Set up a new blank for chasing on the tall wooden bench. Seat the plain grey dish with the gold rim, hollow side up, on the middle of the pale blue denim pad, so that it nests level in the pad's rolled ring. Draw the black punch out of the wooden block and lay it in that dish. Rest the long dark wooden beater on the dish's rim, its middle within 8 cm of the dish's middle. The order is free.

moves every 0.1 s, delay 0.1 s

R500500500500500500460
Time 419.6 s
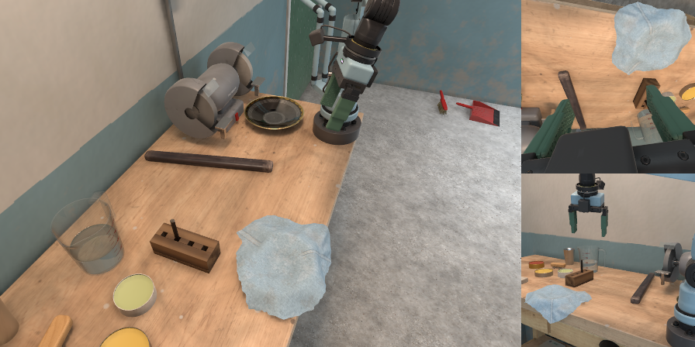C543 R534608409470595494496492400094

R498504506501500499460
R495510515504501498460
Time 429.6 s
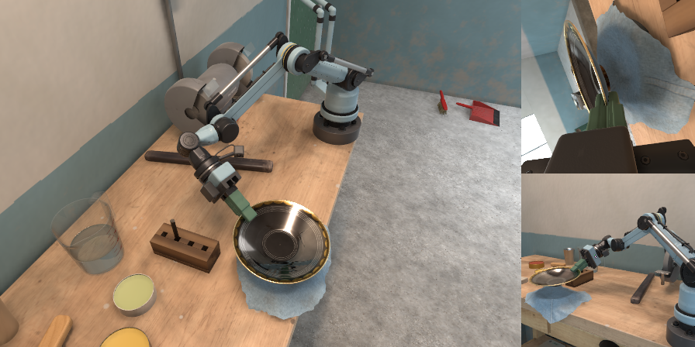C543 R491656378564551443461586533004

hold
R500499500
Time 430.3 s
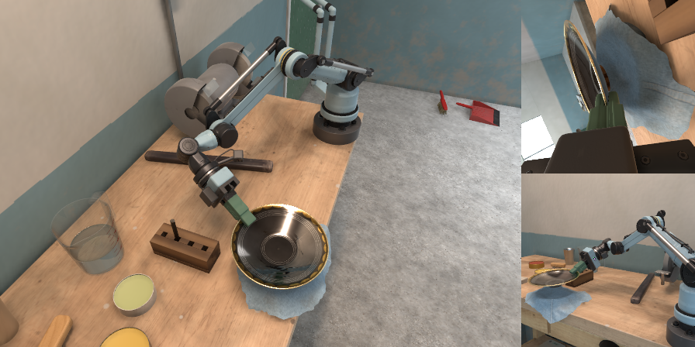C543 R491659377565549441464587533004

R498527499
R498523500498500499500
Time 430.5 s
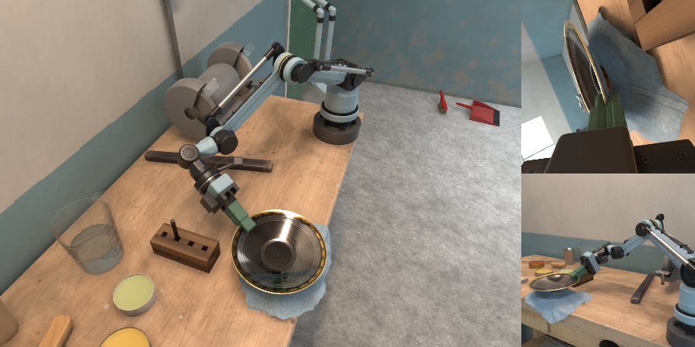C543 R490665377565549441464587533004

R500518500
R500514500
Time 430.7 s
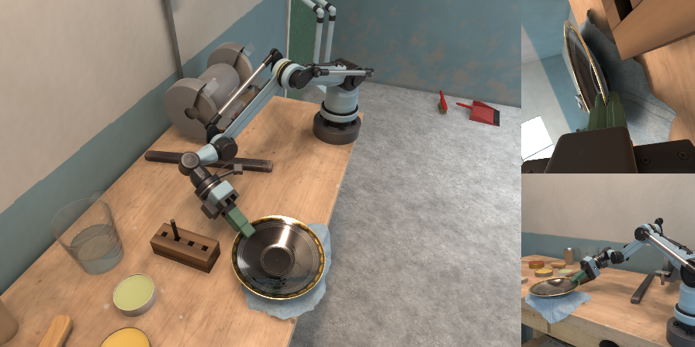C543 R490670377565548441464588533004

R500512500500500500523
R500508500
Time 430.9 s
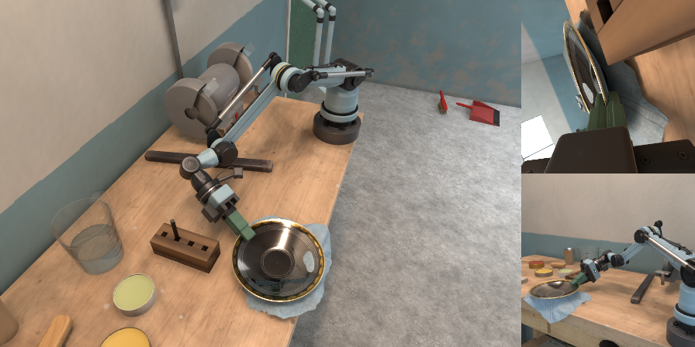C543 R490672376565547440465588532004

hold
hold
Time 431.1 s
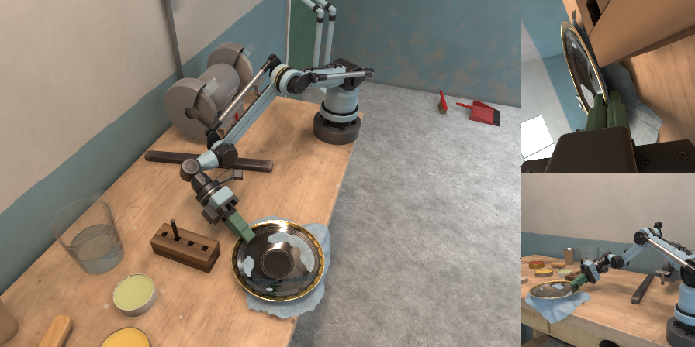C543 R490674377565547440465588532014

hold
hold
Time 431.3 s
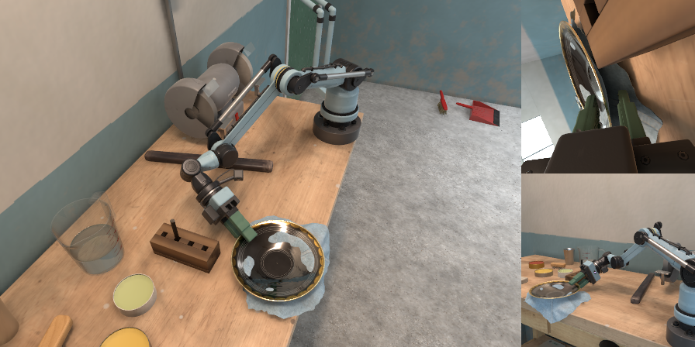C543 R490674376565548441464588532027

hold
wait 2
R493495507
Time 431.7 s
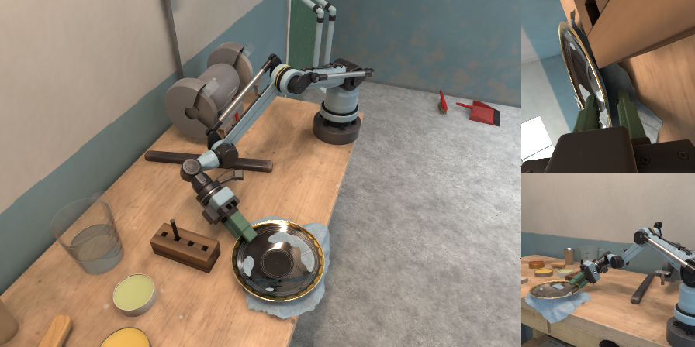C543 R490674376565548441464588532027

R485489513
R479484518
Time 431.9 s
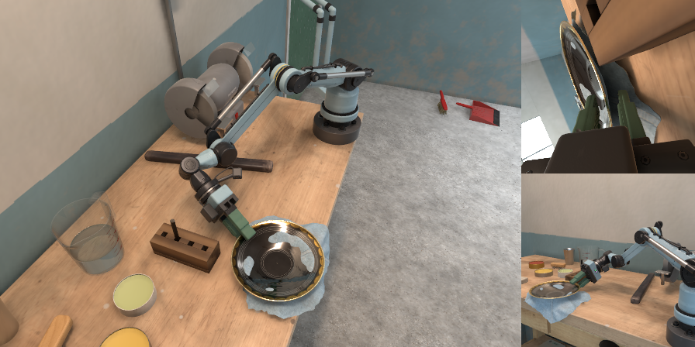C543 R488672378564548441464588532027

R478480519
R480468517501501501500
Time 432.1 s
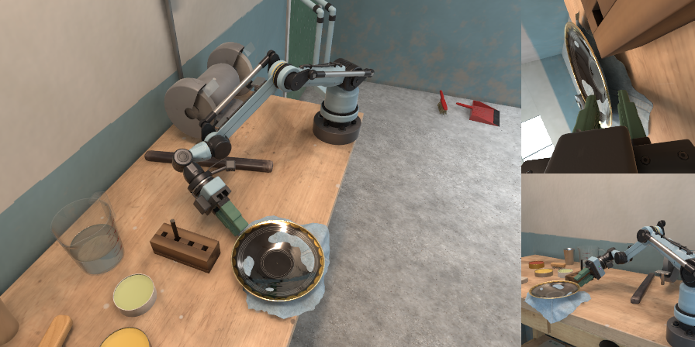C543 R484669382564548441464588532027

R483459512502501504513
R485468504503503510500
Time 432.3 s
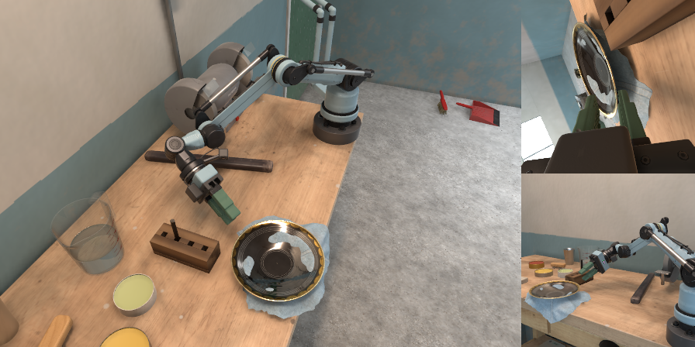C543 R480661385563550441463587534027

R485483498504505514500
R486492495505506517500
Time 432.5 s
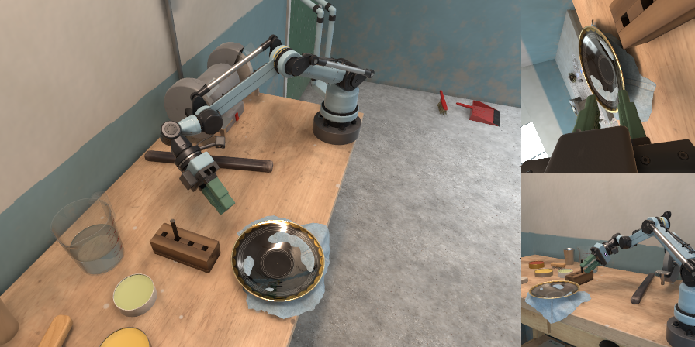C543 R477655386557556441457582537032

R486495495506506518500
R486496495506506518500
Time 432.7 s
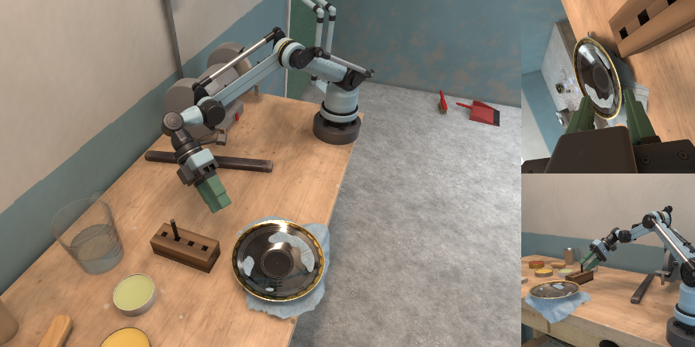C543 R474654385548565441449575542040

R486495496506506518500
R486495496506506517500
